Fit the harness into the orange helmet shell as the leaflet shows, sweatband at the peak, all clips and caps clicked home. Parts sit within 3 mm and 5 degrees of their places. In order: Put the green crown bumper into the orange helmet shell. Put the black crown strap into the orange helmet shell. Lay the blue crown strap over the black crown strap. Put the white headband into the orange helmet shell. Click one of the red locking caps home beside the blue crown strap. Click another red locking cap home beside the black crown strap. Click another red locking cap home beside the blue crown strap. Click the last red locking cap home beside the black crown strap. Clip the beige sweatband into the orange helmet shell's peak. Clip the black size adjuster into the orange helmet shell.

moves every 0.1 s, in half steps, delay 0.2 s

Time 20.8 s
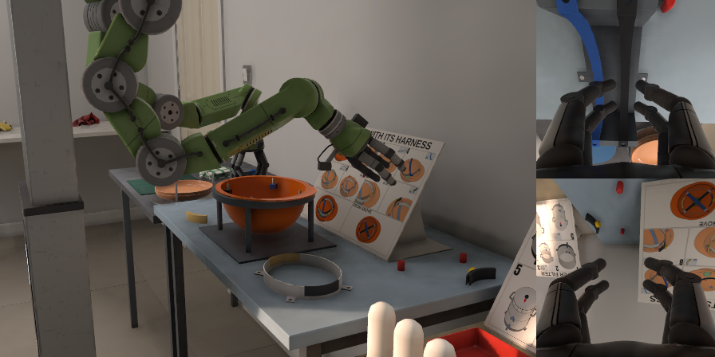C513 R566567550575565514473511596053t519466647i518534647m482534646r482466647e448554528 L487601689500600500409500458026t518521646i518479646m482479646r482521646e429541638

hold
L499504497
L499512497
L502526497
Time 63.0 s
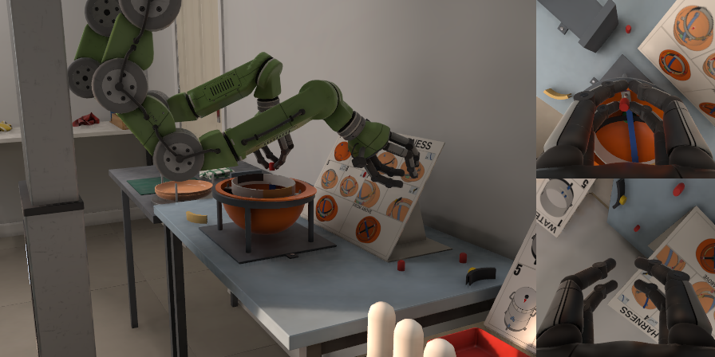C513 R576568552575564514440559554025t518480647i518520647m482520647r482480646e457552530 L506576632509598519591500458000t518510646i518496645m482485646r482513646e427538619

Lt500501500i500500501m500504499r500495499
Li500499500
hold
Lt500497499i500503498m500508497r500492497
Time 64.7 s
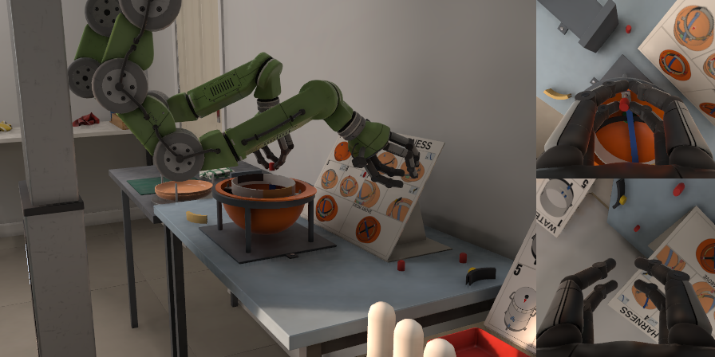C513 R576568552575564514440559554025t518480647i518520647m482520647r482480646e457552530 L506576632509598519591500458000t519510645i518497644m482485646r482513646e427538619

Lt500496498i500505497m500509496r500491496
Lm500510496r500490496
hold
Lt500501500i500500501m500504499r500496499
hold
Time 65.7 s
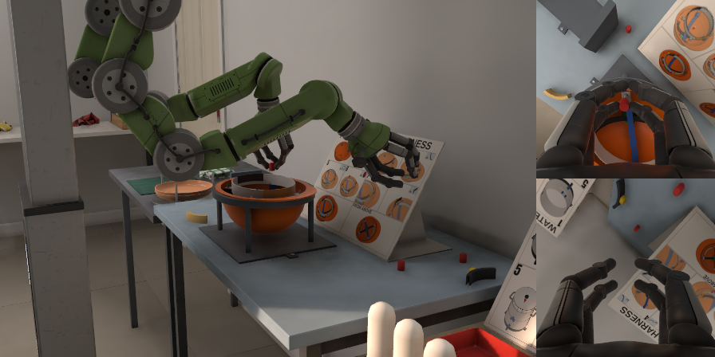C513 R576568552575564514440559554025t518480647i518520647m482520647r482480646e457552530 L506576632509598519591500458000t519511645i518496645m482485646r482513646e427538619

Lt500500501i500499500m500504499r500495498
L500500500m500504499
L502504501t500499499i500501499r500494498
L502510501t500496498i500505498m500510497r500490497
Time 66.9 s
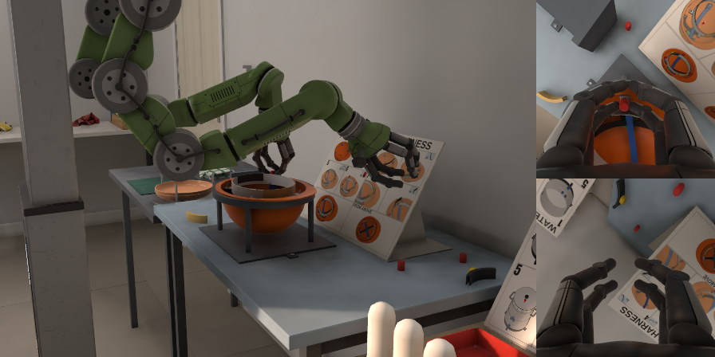C513 R576568552575564514440559554025t518480647i518520647m482520647r482480646e457552530 L507582632509598519591500458000t519511645i518496644m482485646r482513646e427541619

Lt500501500i500499500m500504499r500496498
Li500499500r500496499
hold
Lt500497499i500504498m500508497r500492497
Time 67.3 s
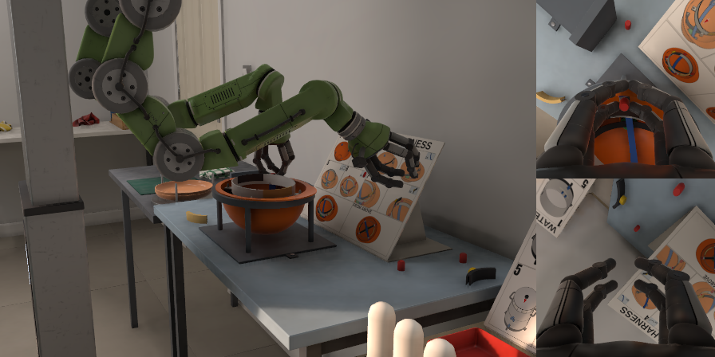C513 R576568552575564514440559554025t518480647i518520647m482520647r482480646e457552530 L507584632509598519591500459000t519511645i518496645m482485646r482513646e427542619

Lt500496499i500505498m500509497r500490496
L497500501i500505498
Lt500499500i500501500m500506498r500494498
Lt500501500i500499501m500504499r500496499
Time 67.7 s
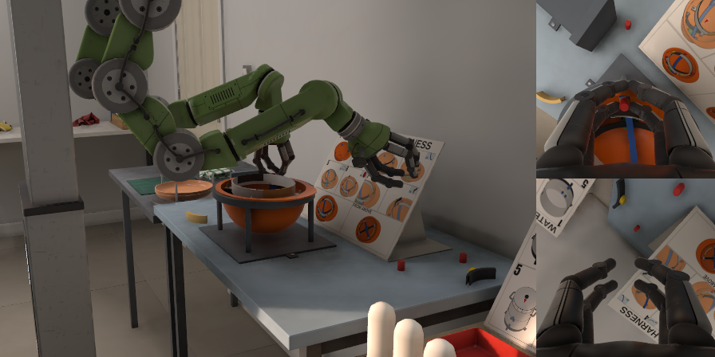C513 R576568552575564514440559554025t518480647i518520647m482520647r482480646e457552530 L507584632509598519591500458000t519510645i518497644m482485646r482512646e426542619

hold
Lt500499500i500501500r500495498
Lt500496498i500505497m500510496r500490496
hold
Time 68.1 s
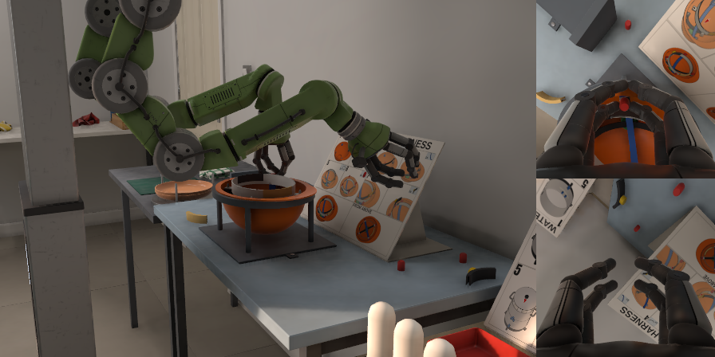C513 R576568552575564514440559554025t518480647i518520647m482520647r482480646e457552530 L507584632509598519591500458000t519511645i518496645m482485646r482513647e426542619

Lt500497499i500504498m500508497r500491497
Lt500501501i500499501m500504499r500496499
hold
hold
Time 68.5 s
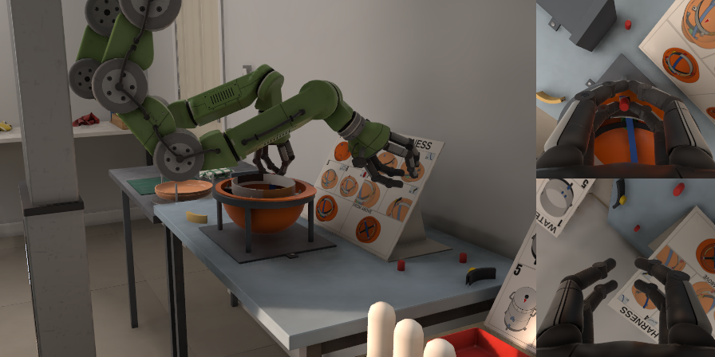C513 R576568552575564514440559554025t518480647i518520647m482520647r482480646e457552530 L507584632509598519591500458000t519510645i518497644m482485646r482512646e426542619

Lt500496498i500505498m500509497r500491496
Li500505497r500490496
Li500505497
Lt500499500i500500499m500505498r500495498
Lt500501500i500499500m500504498r500496498
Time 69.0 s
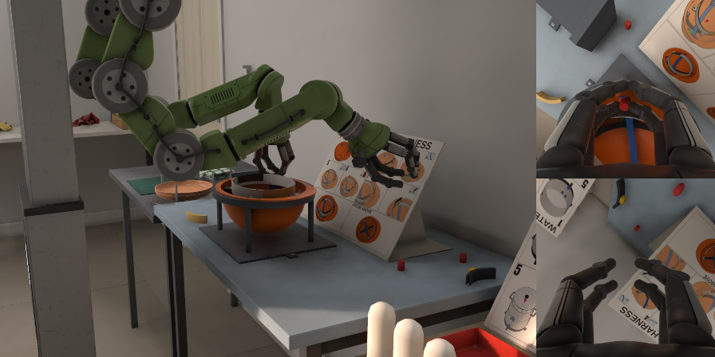C513 R576568552575564514440559554025t518480647i518520647m482520647r482480646e457552530 L507584632509598519591500458000t519510645i518496644m482485646r482512646e426542619

hold
Lt500500499i500501500r500495498
Lt500496499i500506498m500510497r500490497
Lt500496499
Li500505498
Lt500501500i500499500m500504499r500496498
Lr500496498
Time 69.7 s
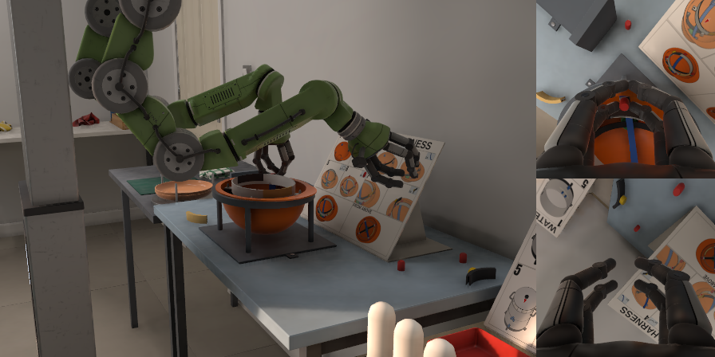C513 R576568552575564514440559554025t518480647i518520647m482520647r482480646e457552530 L507584632509598519591500458000t519510645i518497644m482485646r482512646e426542619

hold
Lt500497499i500503498m500507497r500492497
Lt500496498i500505497m500509496r500490496
Lt500498499i500502499m500507497r500493497
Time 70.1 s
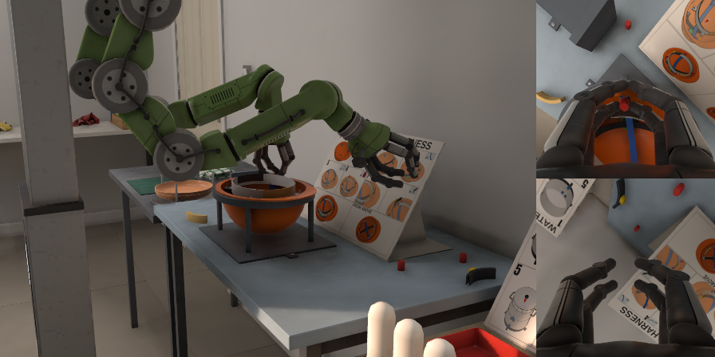C513 R576568552575564514440559554025t518480647i518520647m482520647r482480646e457552530 L507584632509598519591500458000t519511645i518496645m482485646r482513646e426542619

Lt500504501i500493501m500501499r500500499
Lt500508502i500486503m500496501r500505501
Lt500509502i500485503m500496501r500506501
Lt500506501m500496501r500506501
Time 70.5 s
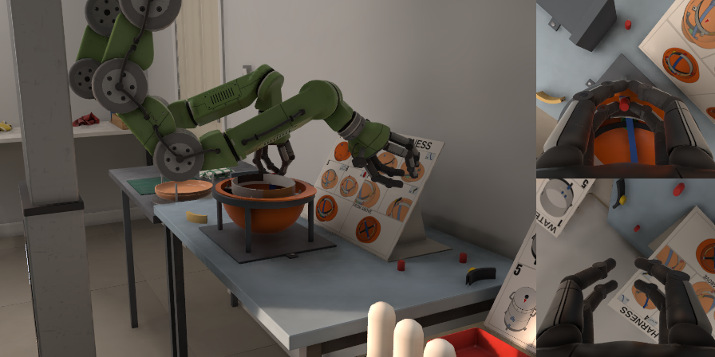C513 R576568552575564514440559554025t518480647i518520647m482520647r482480646e457552530 L507584632509598519591500458002t519512645i518494644m482485646r482513646e426542619

Lr500504500
Li500498500m500499500r500501500
hold
L497498501
hold
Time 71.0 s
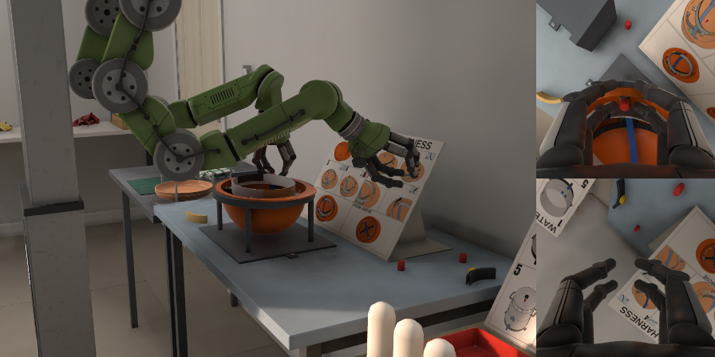C513 R576568552575564514440559554025t518480647i518520647m482520647r482480646e457552530 L507584632509598519591500458022t519519647i518481647m482481647r482519647e426542619

L497490501
L498482499
L498478499
L498478499
L497484501
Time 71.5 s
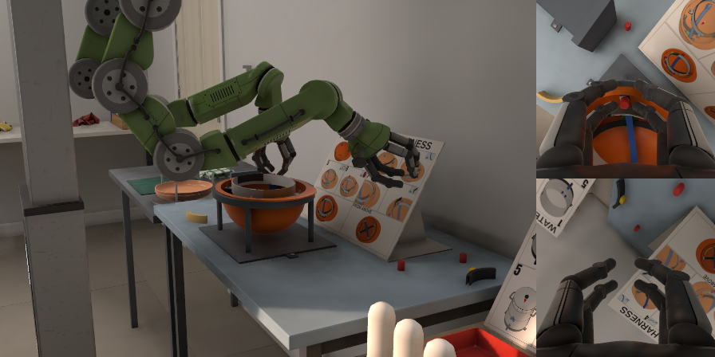C513 R576568552575564514440559554025t518480647i518520647m482520647r482480646e457552530 L507582632509598519591500458022t519519647i518481647m482481647r482519647e427541619

hold
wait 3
Lt500495500i500505500m500505500r500495500
Lr500494500
Lt500495500i500505500m500505500
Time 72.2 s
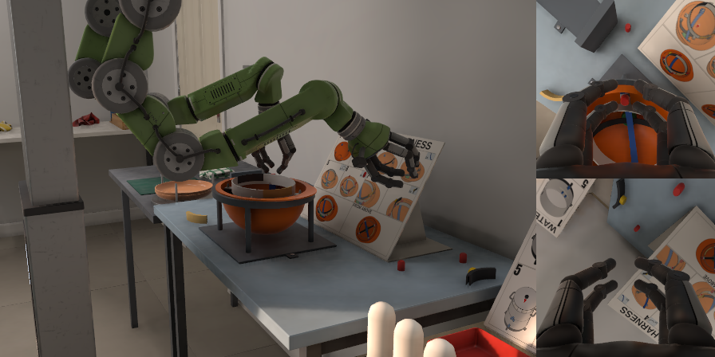C513 R576568552575564514440559554025t518480647i518520647m482520647r482480646e457552530 L507579632509598519591500458022t519519647i518481647m482481647r482519647e427540619

Lt500495500i500505500m500505500r500494500
Lt500495500i500505500m500505500r500494500
Lt500495500i500505500m500505500r500494500
Lt500495500i500506500m500506500r500494500
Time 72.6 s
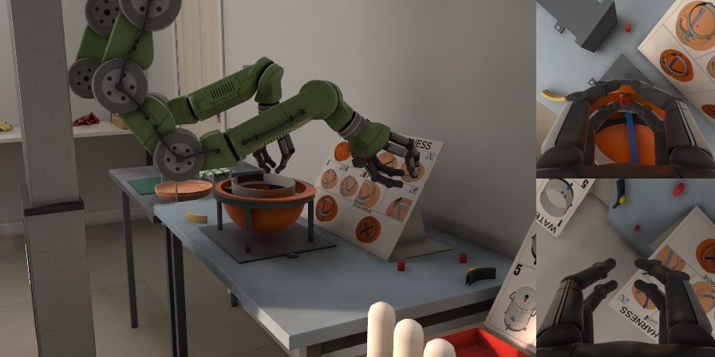C513 R576568552575564514440559554025t518480647i518520647m482520647r482480646e457552530 L507579632509598519591500458011t519513647i518486647m482486647r482513647e427540619

Lt500495500i500506500m500506500r500495500
Lt500497500i500503500m500503500r500498500
L496502502t500493497i500510495m500510495r500489495
L496506502t500484491i500523487m500523487r500476486
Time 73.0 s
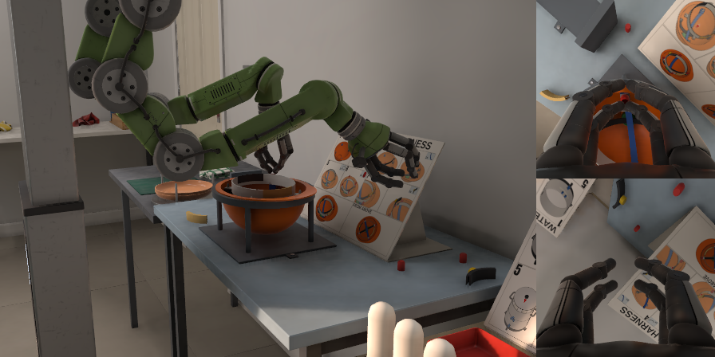C513 R576568552575564514440559554025t518480647i518520647m482520647r482480646e457552530 L507579632509598519591500458000t519507647i518492647m482492647r482507647e427540619

L496510502t500478488i500531481m500531481r500468480
L496512502t500486493i500521489m500521489r500478489
L495516501t500494497i500510495m500510495r500489495
L495518501t500499499i500503498m500503498r500496498
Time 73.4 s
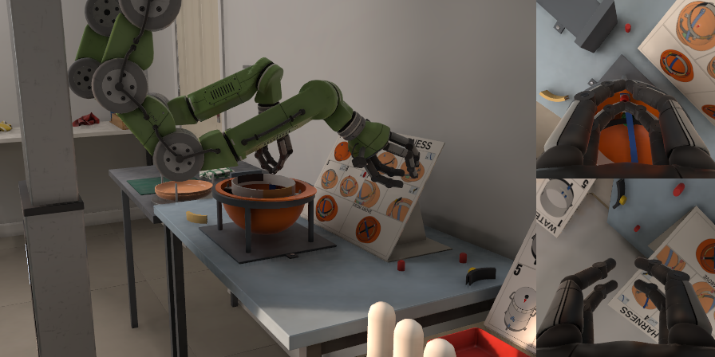C513 R576568552575564514440559554025t518480647i518520647m482520647r482480646e457552530 L507580632509598519591500458000t519505646i518494646m482494646r482505646e427540619

L492522502
L499500502500500500500t500499499m500503499r500497499
L497498501m500502500
L499500502502500501500i500504499r500497499
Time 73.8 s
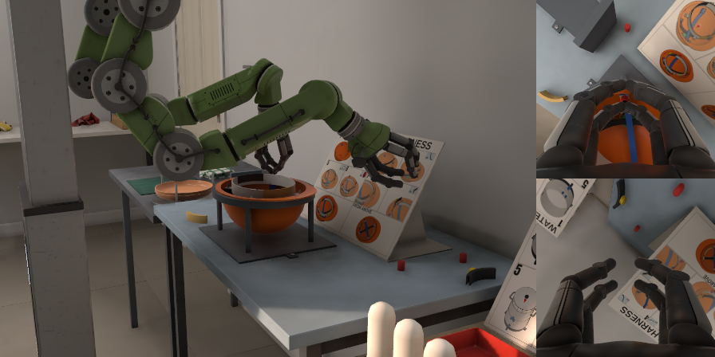C513 R576568552575564514440559554025t518480647i518520647m482520647r482480646e457552530 L507580633510598519591499459000t519506646i518493646m482494645r482505645e427540619

L496500500
hold
hold
R497510498491496507500 L496494502
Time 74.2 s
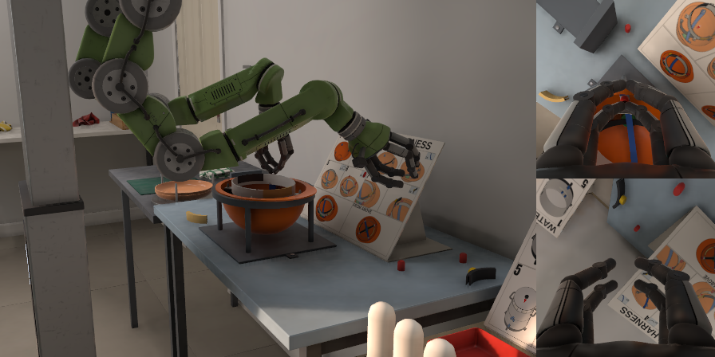C513 R576568552575564514440559554025t518480647i518520647m482520647r482480646e457552530 L507580633509598519591500459000t519507646i518494646m482493646r482506646e427540619

R497526493484492516500 L499486506501498498500t500501499i500500499m500499499r500500499
R498550487469484528500 L507474523504494493500t500509500i500492500m500491500r500509500
R500570481459478541500 L515468542507488485500t500514500i500485501m500485501r500516501
R501582479454472549500 L524470568508482475500t500513501i500485501m500486501r500516501
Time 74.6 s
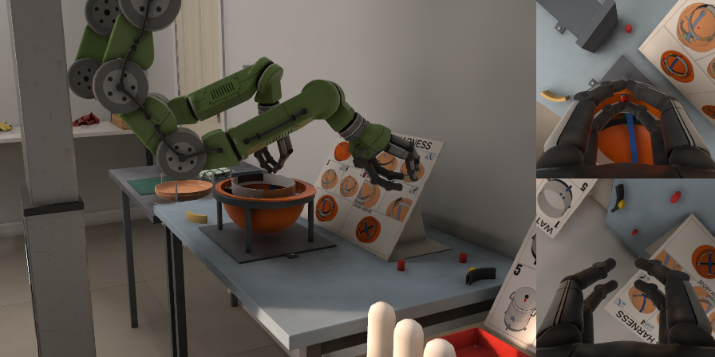C513 R576571551572569512436559549025t518480647i518520647m482520647r482480646e459551530 L506579633509598519591500459000t519507646i518494646m482493646r482506646e427540619

R501586479455468552500 L527478591510476468500r500510501
R500586481458464554500 L523484605510472464500i500496500m500497500
R498586480462464556500 L516488610509472461500
R498582480467466555500 L500490612510472460500
